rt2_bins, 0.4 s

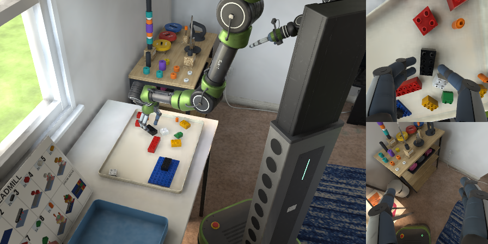R 512 -273 327, 72 1 -69, 1 -100 0, 126, tips 0 -75 146, 12 74 147, -12 74 147. L 449 389 45, -1 2 -100, 32 -95 -2, 43, tips 0 31 146, 12 -30 147, -12 -30 147. Base. Camera -812 876 1166, 69 -36 -63, -44 -90 4

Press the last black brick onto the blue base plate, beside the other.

0 128 128 128 128 128 128 0 128 128 128 128 128 128 128 128 128 128 128 118 128 128 128 167 128 128 128 128 128 128 128 128 128 128 128 128
